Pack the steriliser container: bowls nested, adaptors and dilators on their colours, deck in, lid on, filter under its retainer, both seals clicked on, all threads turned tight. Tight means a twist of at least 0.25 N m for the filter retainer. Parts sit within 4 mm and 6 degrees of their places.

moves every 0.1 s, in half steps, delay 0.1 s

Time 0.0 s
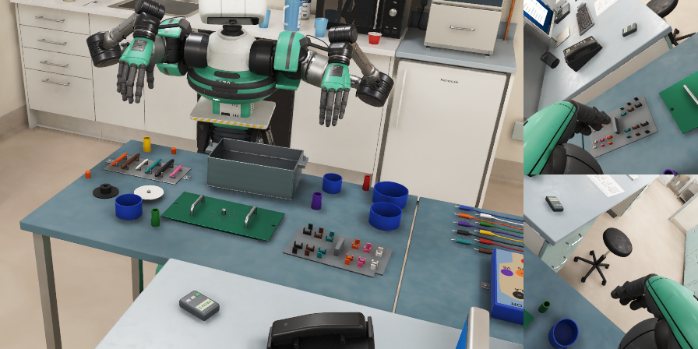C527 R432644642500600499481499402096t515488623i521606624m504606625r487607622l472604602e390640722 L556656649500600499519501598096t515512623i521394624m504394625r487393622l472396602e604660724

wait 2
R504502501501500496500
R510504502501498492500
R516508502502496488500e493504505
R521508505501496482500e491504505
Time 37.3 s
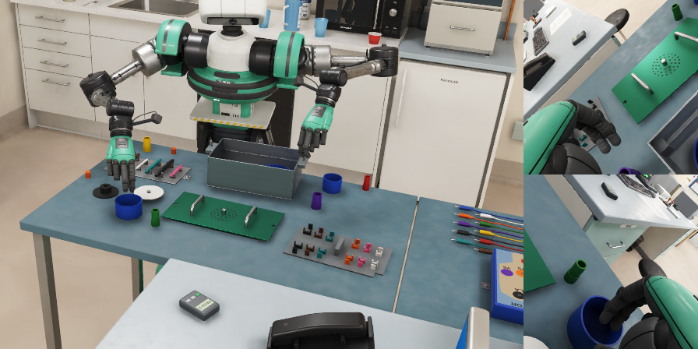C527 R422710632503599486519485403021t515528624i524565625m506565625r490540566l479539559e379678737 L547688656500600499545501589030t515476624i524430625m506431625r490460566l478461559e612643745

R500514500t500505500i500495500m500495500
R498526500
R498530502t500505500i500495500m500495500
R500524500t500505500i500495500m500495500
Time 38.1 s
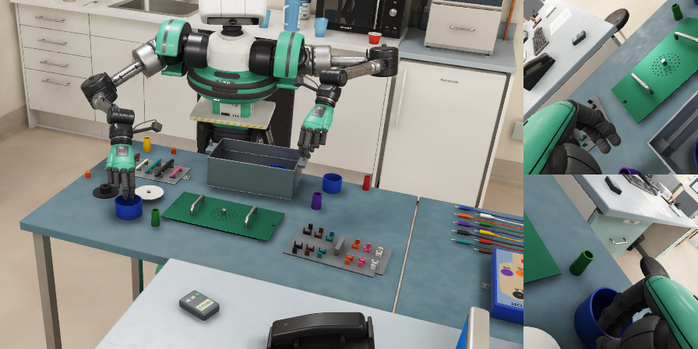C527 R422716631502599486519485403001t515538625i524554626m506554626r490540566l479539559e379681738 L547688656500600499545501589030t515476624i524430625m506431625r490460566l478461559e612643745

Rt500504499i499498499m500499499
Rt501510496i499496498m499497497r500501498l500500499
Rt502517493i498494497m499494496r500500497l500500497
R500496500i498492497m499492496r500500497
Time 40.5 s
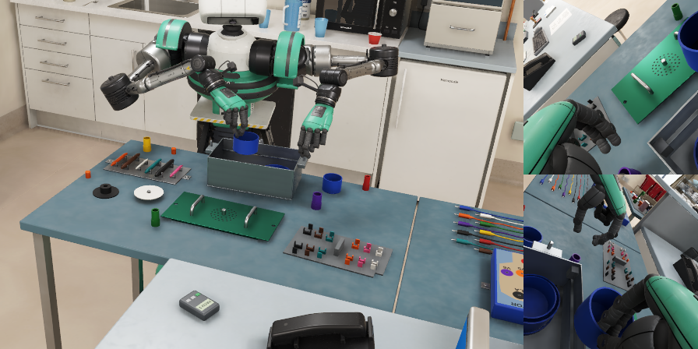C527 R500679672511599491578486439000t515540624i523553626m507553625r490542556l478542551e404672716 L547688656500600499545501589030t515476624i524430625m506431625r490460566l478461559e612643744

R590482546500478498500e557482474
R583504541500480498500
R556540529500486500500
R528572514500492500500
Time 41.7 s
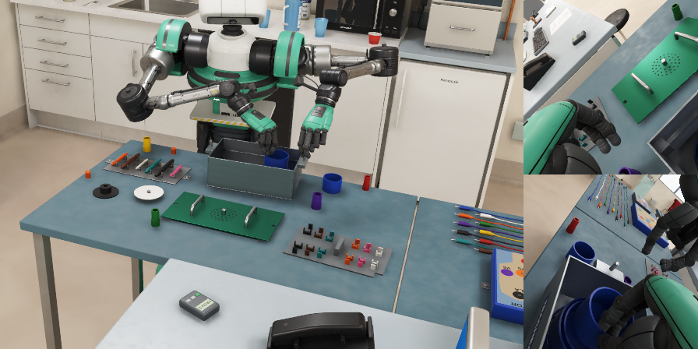C527 R518700681512599493586486451000t515540624i523553626m507553625r490542556l478542551e413681716 L547688656500600499545501589030t515476624i524430625m506431625r490460566l478461559e612643745

hold
hold
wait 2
R500498500503500505500
R502498498509500509500t503516494i499493497r499501500
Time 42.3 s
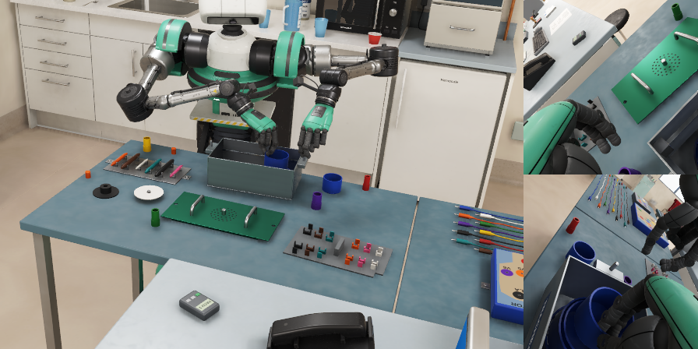C527 R518700681512599493586486451000t515540624i523553626m507553625r490542556l478542551e413680716 L547688656500600499545501589030t515476624i524430625m506431625r490460566l478461559e612643745

R505498497512500514500
R507500497512500516500
R505512497508500511500
R502526498505500505500
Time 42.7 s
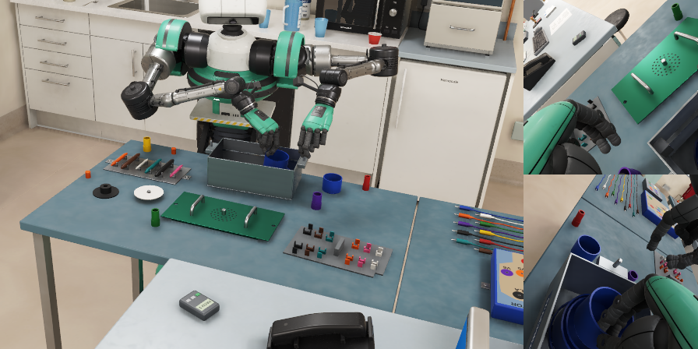C527 R519700681502600501587499451000t516540624i524553625m507553625r489543556l478542551e419677713 L547688656500600499545501589030t515476624i524430625m506431625r490460566l478461559e612643745

R500534500
R500534500
R500532500
R500528502
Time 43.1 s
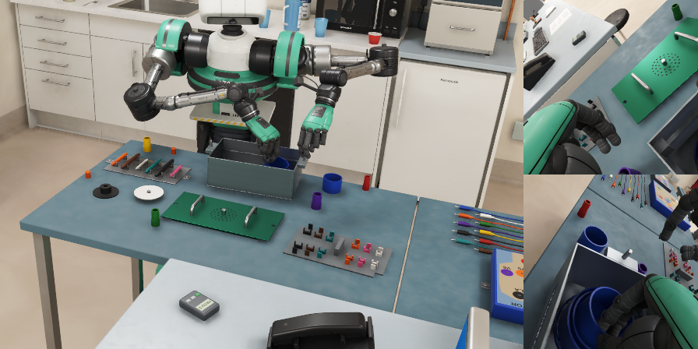C527 R519708680501600503587501451000t516540624i524553625m507553625r489543556l478542551e419680714 L547688656500600499545501589030t515476624i524430625m506431625r490460566l478461559e612643744

R500516502
hold
hold
Rt501512496i499495498m499494497 Lt500497500i500502500m500502500
Rt500504499i500498499m499498499 Lt500496500i500504500m500504500
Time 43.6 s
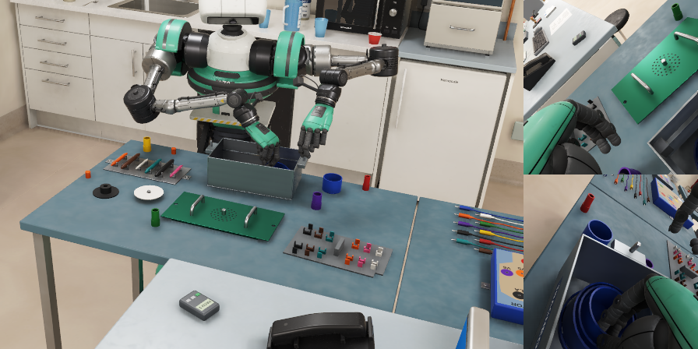C527 R519711681501600503587501451000t516540624i524553625m507553625r489543556l478542551e419681715 L547688656500600499545501589029t515475624i524431625m506431625r490460566l478461559e612643745

R500498500t500499500i500501500m500501500
Rt500499500m500501500 Lt500497500i500501500m500501500
Rt500499500i500502500m500502500 Lt501492498i499503499m500503499r500499498l501500498
Rt500498500i500503500m500502500 Lt500499500i500501500m500501500r500499500l501500500
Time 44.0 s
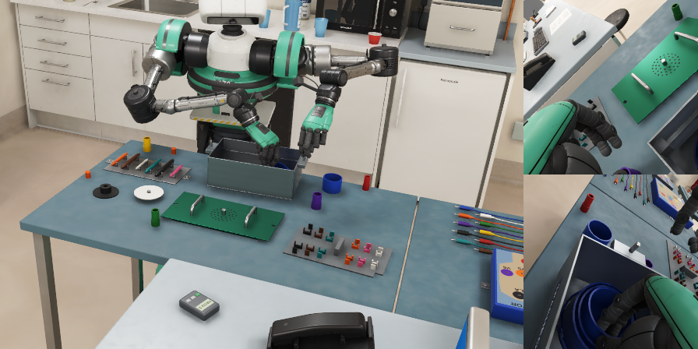C527 R519710681501600503587501451002t515538625i524554626m507555625r489543556l478542551e419681715 L547688656500600499545501589019t515470624i523434625m506435625r490460565l479461559e612643745

Rt500497500i500504500m500503500 Lt500494498i500503499m500503499r500500499l500500499
Lt499504501i501499501m500499501r500500501l500500501
Ri500502500m500502500r500499504l500499501 Lt500504501i500499501r500500501
Rl501498505
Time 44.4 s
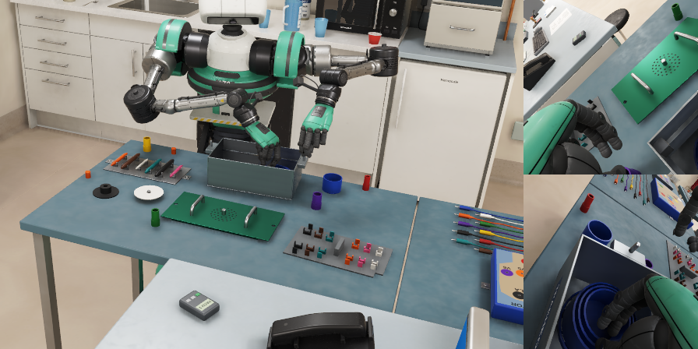C527 R519710681501600503587501451008t515535625i524558626m507558625r489542557l478541551e419681715 L547688656500600499545501589019t515470624i524435625m506436625r490460565l479461559e612643745

Rm499501500r501497504l500499504 L502502502
R500498500r500499505l500499503 L509512507500504500500
R500494500r500499505l500500502 L520524515500512500500e502474529
R500476502r500501503 L529538525500520498500
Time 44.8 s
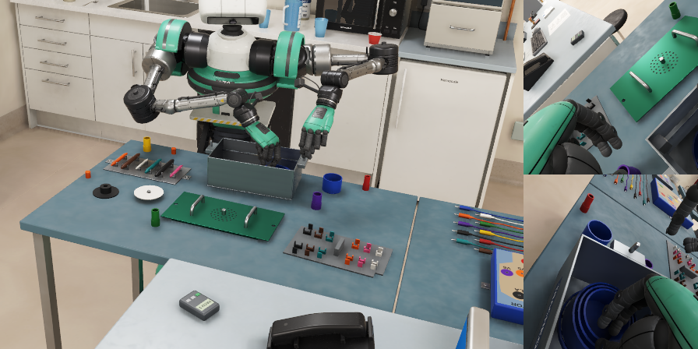C527 R519710680501600503587501451009t515535625i524559625m506559625r490540564l478540556e419681715 L549691658500600499549501587021t515471624i524435626m506435625r490460566l479461559e612640748

R500454502r500500502l501500502e502472488 L538548530500524500500
R496428501500500502500 L543556535502528500500
R484412500500502502500l500500502 L547558538502530500500
R453422503500510500500r500500501l500500502 L543554535500528500500
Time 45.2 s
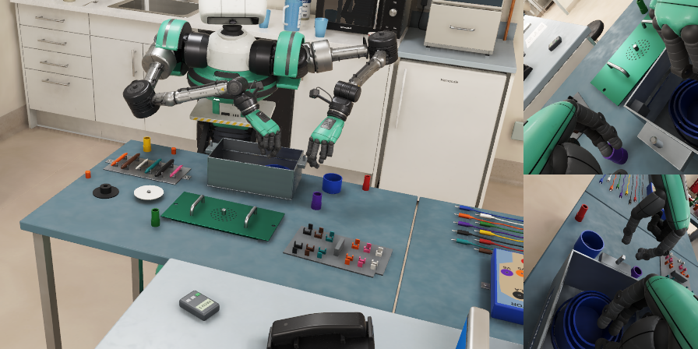C527 R518696681500600502587501450009t515535625i524559625m506559625r490540566l478539558e419674712 L558703665500600500565500576021t515471624i524435626m506435625r490460566l479461559e611634755

R420446504500518500500 L536546528500524500500
R398476504500522500500 L527534522500518500500
R390496505500522500500 L518524517500512500500
R388508507502522502500 L509512507500506500500
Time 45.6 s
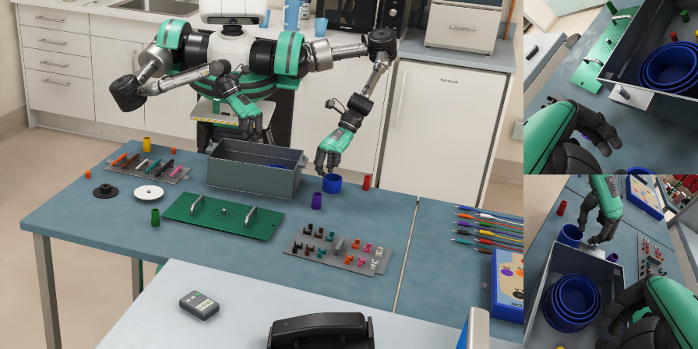C527 R498689682501600501579500438009t515535625i524559625m506559625r490540566l478539559e403673717 L564711670500600499574501567021t515471624i524435626m506435625r490460566l479461559e612634759

R388510507502524502500 L504504503
R388508507500524502500
R388508507500524502500e415496566
R388510507502524502500
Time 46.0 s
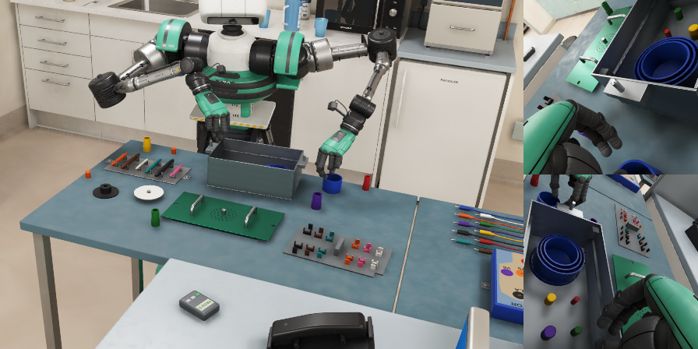C527 R475691683501600501567500425009t515535625i524559625m506559625r490540566l478539559e384674729 L565711671500600500575501567021t515471624i524435626m506435625r490460566l479461559e612635759

R388510505502524502500
R388508505500524502500
R390508507500524502500
R390508507500524500500
